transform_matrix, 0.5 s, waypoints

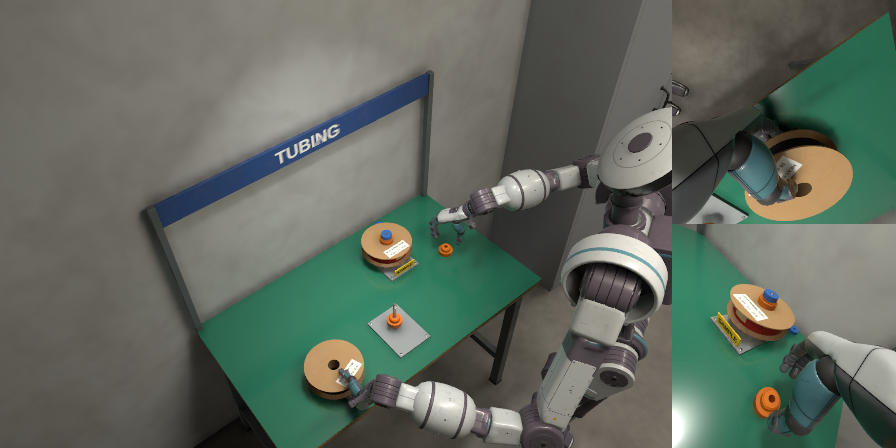R 596 -221 89, 0 0 -100, 100 -2 0, 69, tips 22 13 153, 33 103 154, 9 103 154. L 649 506 67, 89 -39 -25, 23 -9 97, 54, tips 21 -26 153, 34 -101 154, 9 -100 155. Base. Camera 90 1299 1746, 40 -59 -70, -86 -50 -7
right matrix: 0.018 1.000 0.003 0.596 1.000 -0.018 0.004 -0.221 0.004 0.003 -1.000 0.089; gripper: 0.069; thumb: 0.022 0.013 0.153; index: 0.033 0.103 0.154; middle: 0.009 0.103 0.154
left matrix: 0.398 0.230 0.888 0.649 0.917 -0.095 -0.386 0.506 -0.005 0.969 -0.248 0.067; gripper: 0.054; thumb: 0.021 -0.026 0.153; index: 0.034 -0.101 0.154; middle: 0.009 -0.100 0.155
base: 0.000 0.000 0.000

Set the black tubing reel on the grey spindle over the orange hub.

right matrix: 0.018 1.000 0.002 0.596 1.000 -0.018 0.004 -0.221 0.004 0.002 -1.000 0.088; gripper: 0.070; thumb: 0.022 0.012 0.153; middle: 0.009 0.102 0.154
left matrix: 0.399 0.171 0.901 0.648 0.917 -0.072 -0.393 0.506 -0.002 0.983 -0.186 0.070; gripper: 0.048; thumb: 0.021 -0.031 0.153; index: 0.034 -0.100 0.154; middle: 0.009 -0.099 0.154
